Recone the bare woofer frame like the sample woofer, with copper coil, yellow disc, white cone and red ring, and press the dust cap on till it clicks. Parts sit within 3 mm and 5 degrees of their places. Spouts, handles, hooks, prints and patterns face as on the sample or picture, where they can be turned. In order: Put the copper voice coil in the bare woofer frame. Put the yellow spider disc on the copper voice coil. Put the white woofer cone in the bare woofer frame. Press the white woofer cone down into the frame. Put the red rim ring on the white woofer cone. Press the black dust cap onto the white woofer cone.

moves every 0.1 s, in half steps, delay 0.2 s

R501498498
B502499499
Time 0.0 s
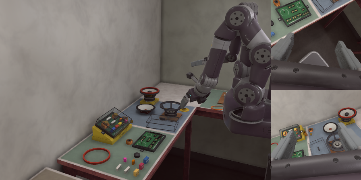C519 R589594653419531550555509583094e639514596 L564622554486574566593488534094e593515502

L501498498 B509495495
R497500501 B518489491
B527483486
R490506511 B535478482
B541473478
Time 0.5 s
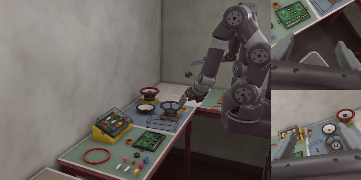C519 R588593657420530552557509582094e637514599 L562622558487573567594488532094e590515505

B547469475
B552466473
B555465471
B557464470
B558463470
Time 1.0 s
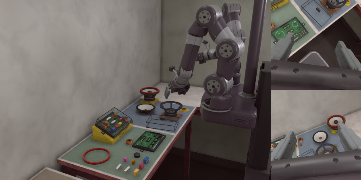C519 R582594686425531559564509576094e627514621 L547622590493574567596488524094e572515532

L497500501 B557463470
B555464471
B551467473
B546471476
B540474479
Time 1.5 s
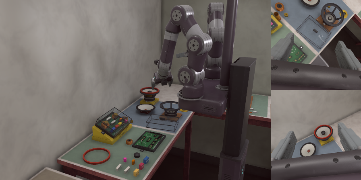C519 R579595721432531567572509569094e617514652 L533623630501574567598487513094e552515569

B533479482
B525484486
B517490491
B508495497
hold
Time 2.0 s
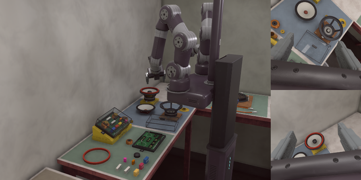C519 R579595743437531571576510564094e612514672 L527623654505574567599487506094e541515594

hold
hold
hold
hold
hold
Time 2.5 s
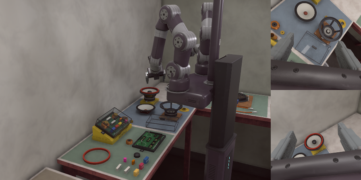C519 R579594742437530571576509564094e611514674 L528622654505574568599488506094e540515597

hold
hold
hold
L497500496501496498500
L487502498498486495500
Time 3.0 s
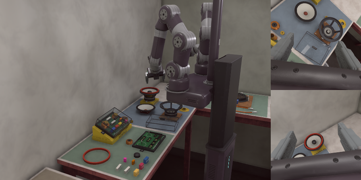C519 R579594743437531571577509564094e611514674 L527622655505574567599488506094e540515597

L473504496497470487500
L459506489495452478500
L444510482494432471500
L434512472496414462500
L426516459500396455500
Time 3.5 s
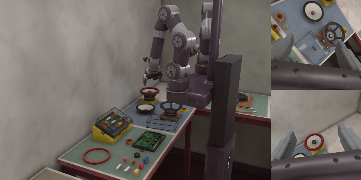C519 R579594743437531571577509564094e611514674 L521624653496575566591476533094e539515597

L424520447502382450500e495502497
L426524432505366445500e496502496
L437526420511354441500e495502497
L448528410518340440500e492502498
L465530407523332440500e490502497
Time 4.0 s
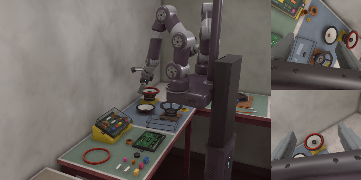C519 R579594743437531571576509564094e611514674 L502629641471583547501451587094e536516597

L485530408527322440500e488504496
L502528414530318443500e487504496
L517526428533316447500e484504497
L529524445534314450500e481504497
L534520463533318452500
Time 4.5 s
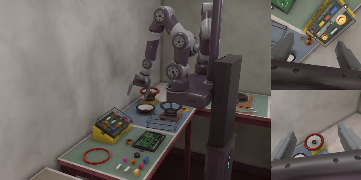C519 R579594743437531571576509564094e611514674 L497637618471594516406475475094e533517596

L533516483533322456500
L529510501531332460500
L521504512530344461500
L510500521529354463500
L501496525528368467500
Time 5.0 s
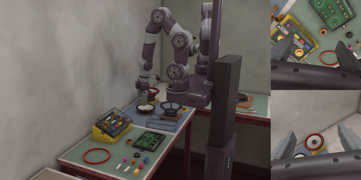C519 R579594743437531571576509564094e611514674 L505641613492599514534516407094e529518595

L493494523526386470500
L488492521523404476500
L485492517519422480500
Re499500502 L487492513514442485500e503504495
L491494509512462490500e503504495
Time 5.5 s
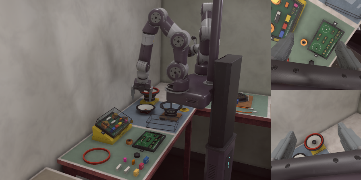C519 R579594743437531571576509564094e611514674 L504640619496595531599507492094e525519594

L496496503506480496500e499502497
hold
L500500500500500500500
hold
hold
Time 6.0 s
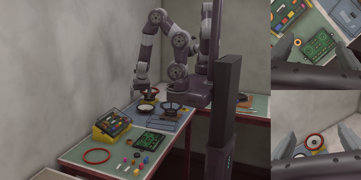C519 R579594743437531571577509564094e611514674 L502639621493593535598500518094e525519593

hold
R499502502497500501500
R496506504491502505500
R491512509484504510500
R485518513477508515500
R481526515471510519500
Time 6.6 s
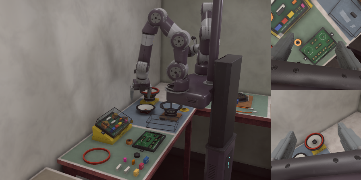C519 R579595743437532571577512563094e611514675 L502639621494593535599500517094e525519593

R475532519464512523500e490510529
R470538521456516525500
R463544520450520529500
R455552518445524531500
R446560514440528531500
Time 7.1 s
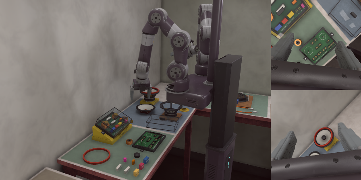C519 R573603748437540566577544547094e609516683 L502639621494593535599500517094e525519593

R439564510436532531500
R432570502431538531500
R426576492429542532500
R420582481428548529500
R417588470425554525500
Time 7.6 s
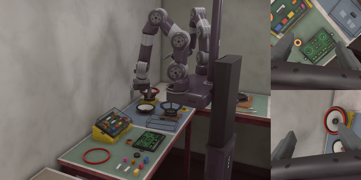C519 R558619752440557555564576491094e599522697 L502639621493593535599500517094e525519593

R417588457425558521500
R419588447427562517500
R420584445430570515500
R423576449434580512500
R425562452437592509500
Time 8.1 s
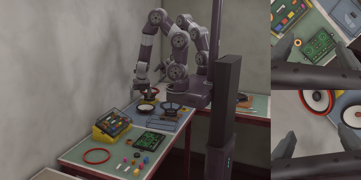C519 R536643744448577538522555420094e578533705 L502639621493593535599500517094e525519593

R422548450440600508500
R418538440442602509500
R414530422440600508500
R412524403441596507500
R412518385443590503500
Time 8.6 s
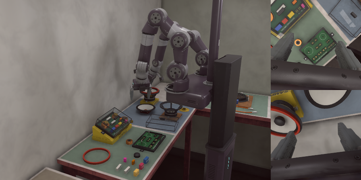C519 R514659731468591525442502419094e557544699 L502639621494593535599500517094e525519593

R416510376443582499500
R422504368444574497500
R432498371447564494500
R443494376453554492500
R454490386456546490500
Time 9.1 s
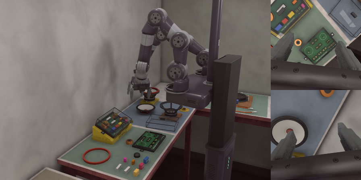C519 R492665702478597497403477494094e543552688 L502639621494593535599500517094e525519593

R463486399463538489500
R473486415470530489500
R483488436475522492500
R490490457482514496500
R495494478490506497500
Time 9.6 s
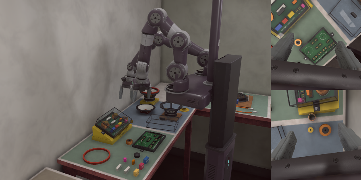C519 R479663672481594471409494540094e536558678 L502639621494593535599500517094e525519593

hold
hold
R504498502
hold
hold
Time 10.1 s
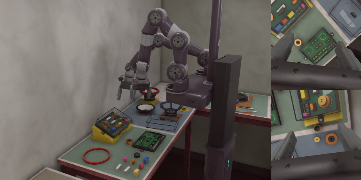C519 R477662666482591464411500546094e535559677 L502639621494593535599500517094e525519593

R506496501
hold
hold
hold
R504516500500500500460
R504536500
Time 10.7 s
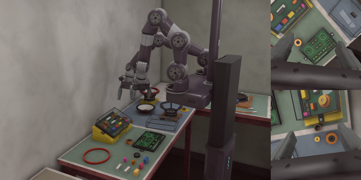C519 R478661666481591464411500546094e536559677 L502639621494593535599500517094e525519593

R504554497
R503562499
R503564499
R504564500
R505564498
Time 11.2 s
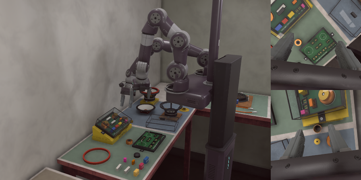C519 R478674666482591464411501546054e533567677 L502639621494593535599500517094e525519593

R505562498
R503552499
R503538499499502502489
R502530501
R502528501
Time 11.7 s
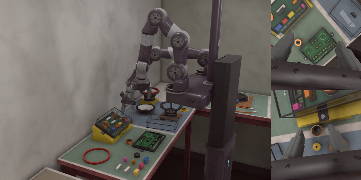C519 R478690666482591464411501546054e531582678 L502639621494593535599500517094e525519593

R502526501
R503522499
R504512500
hold
R502498501
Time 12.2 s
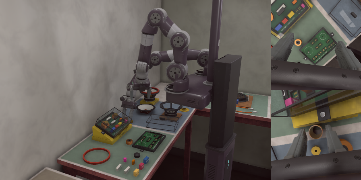C519 R478697666481591464412500547043e531590678 L502639621494593535599500517094e525519593

R502498501500500500483
hold
hold
hold
hold
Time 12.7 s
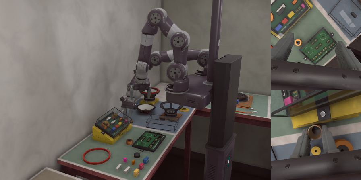C519 R478697666481591464412500547028e531590678 L502639621494593535599500517094e525519593

R503498499499500502496
hold
R502498501500500500500
hold
R503498499
R504494500
R505482509
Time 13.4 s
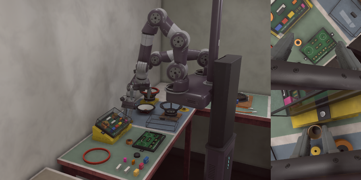C519 R478697666481591463412500547028e531590678 L502639621494593535599500517094e525519593

R507464517
R513438515
R522420513500504500500
R549430518500512500500
R578448527500518500500
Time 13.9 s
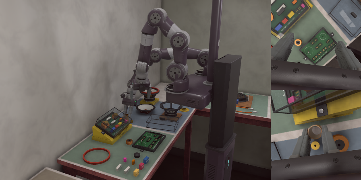C519 R479690668480591464412500547028e532582680 L501639621494593535599500517094e525519593

R596464532499522497500
R599470533499524497500
R599472533499526497500
R599474533501524498500 L503498499
R600474532501524498500
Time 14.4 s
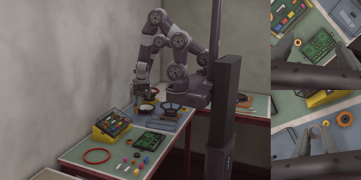C519 R498677675474591468421499561028e540561685 L502639621494593535599500517094e525519593

R602472532500524500500
R599474533498526499500
R599476533499526497500
R599482533501526498500
R601490534501528498500
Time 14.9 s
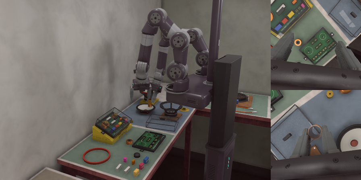C519 R524670684467591474437499578028e557550691 L502639621494593535599500517094e525519593

R601504534501532498500e568498534
R599516533501532498500e566512537
R591528532501532498500e565524534
R578536527499528497500
R551542518501520498500
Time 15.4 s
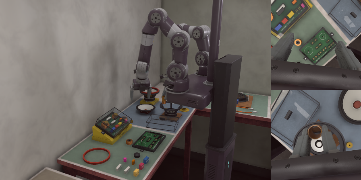C519 R550669693461591484460500592028e576547699 L502639621494593535599500517094e525519593

R529548510501512498500
R512546504
R503536499
R501520498
hold
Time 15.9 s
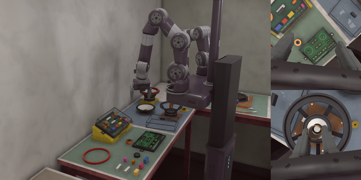C519 R562680698460591489475500597028e585558705 L502639621494593535599500517094e526519593

hold
hold
hold
hold
R499500497
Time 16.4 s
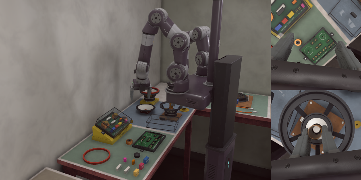C519 R562683697460591490475500597028e584561706 L502639621494593535599500517094e526519593

hold
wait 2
R501504498
R499512497
R499516497
R500514500
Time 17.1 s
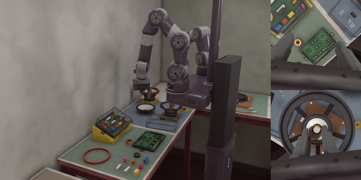C519 R562683697460591490475500597028e584562706 L502639621494593535599500517094e526519593

R502516501
R503518499
R501520498
R501518498502500501513
R501510498
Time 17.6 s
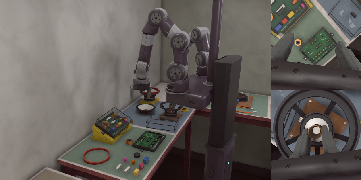C519 R562688697460591489475500597028e583567707 L502639621494593535599500517094e526519593

R501504498500500500500
hold
hold
hold
R500478500
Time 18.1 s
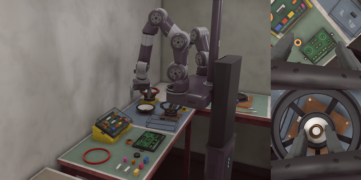C519 R561691697460591490475500597041e583570707 L502639621494593535599500517094e526519593

R502454501
R508428506500504500500
R515416514500512500500
R528432529501522498500
R541458544499530497519
